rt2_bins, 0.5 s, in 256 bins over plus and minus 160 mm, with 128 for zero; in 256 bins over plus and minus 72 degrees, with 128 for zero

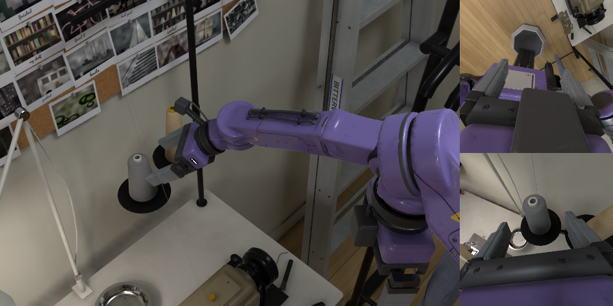R 669 -498 409, 78 -14 -61, -18 -98 0, 94. L 352 -66 672, 0 0 -100, 0 -100 0, 94. Camera 536 279 1248, -1 -69 -73, -100 2 0

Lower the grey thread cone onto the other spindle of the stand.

0 95 134 158 128 128 128 2 128 128 128 128 128 128 0
